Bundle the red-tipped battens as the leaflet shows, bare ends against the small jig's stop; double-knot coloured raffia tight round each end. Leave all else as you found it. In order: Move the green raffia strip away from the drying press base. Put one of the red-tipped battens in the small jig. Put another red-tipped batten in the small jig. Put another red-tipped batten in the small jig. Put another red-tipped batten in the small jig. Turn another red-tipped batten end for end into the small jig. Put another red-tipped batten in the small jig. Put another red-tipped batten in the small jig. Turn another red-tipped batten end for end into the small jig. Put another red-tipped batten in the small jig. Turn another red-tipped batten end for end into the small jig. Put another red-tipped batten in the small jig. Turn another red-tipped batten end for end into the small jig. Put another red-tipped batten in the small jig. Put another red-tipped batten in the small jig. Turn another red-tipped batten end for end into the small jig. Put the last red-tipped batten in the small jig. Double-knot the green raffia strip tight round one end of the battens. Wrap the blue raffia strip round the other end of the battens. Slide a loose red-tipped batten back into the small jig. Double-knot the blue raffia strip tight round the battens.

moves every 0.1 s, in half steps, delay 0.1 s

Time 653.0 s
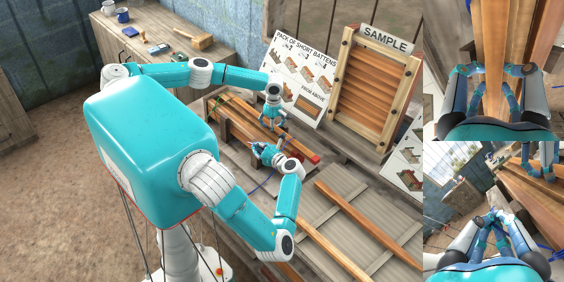C545 R527768510447524581527596489000t500496625i507500626m500504627r493500627e531759399 L545776547500600500488500401039t500528622i524500622m500475622r472500623e475707550

hold
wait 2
L499490496
L496488495
L491488490
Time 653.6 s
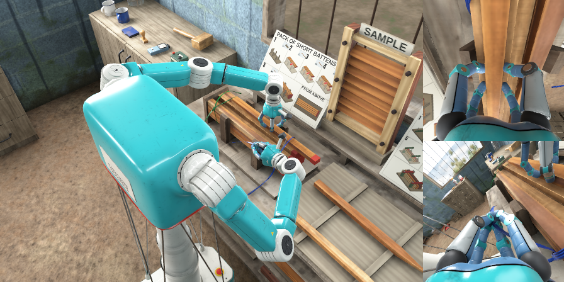C545 R527768510447524581527596489000t500496625i507500626m500504627r493500627e531759399 L545776547500600500488500401039t500528622i524500622m500475622r472500623e474706551

L485492486
L482494485500498500500e492494521
L482494483e493494519
L482494483e490496520
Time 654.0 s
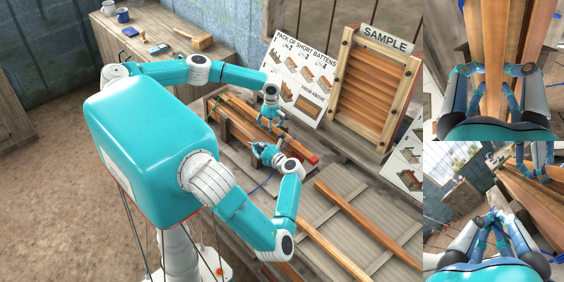C545 R527768510447524581527596489000t500496625i507500626m500504627r493500627e531759399 L543775545500600500488500401039t500528622i524500622m500475622r472500623e473706555

L479496481e490498520
L480496483i467499479r536499477
L482496485i467499479r536499477
L486496488i467499479r536499477
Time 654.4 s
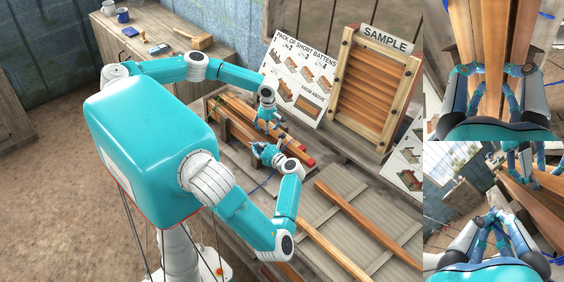C545 R527768510447524581527596489000t500496625i507500626m500504627r493500627e531759399 L539775541500600500489500401039t500528622i524500622m500475622r472500623e470705559

L489496491i467499479r536499478
Li467499479r536499478
Li467499479r536499477
Li467499479m501534478r536499477
